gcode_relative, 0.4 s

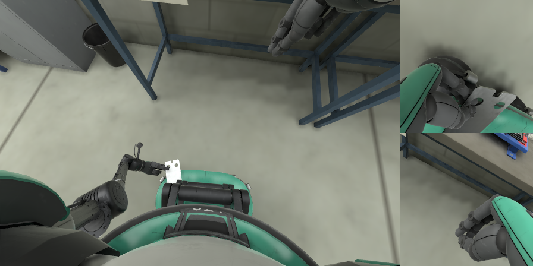R 472 -124 852, -6 19 -98, 98 -17 -9, 0, tips 15 43 122, 24 51 126, 5 50 125, -10 42 60, -22 41 55. L 224 227 261, -17 -97 -20, -4 -19 98, 0, tips 15 -38 124, 23 -49 125, 7 -53 125, -10 -42 56, -22 -42 51. Base. Head 5 52. Camera 221 7 1065, 28 5 -96, 8 -100 -3

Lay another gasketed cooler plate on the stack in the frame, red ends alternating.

T2 G91 G1 X9.2 Y10.0 Z0.6
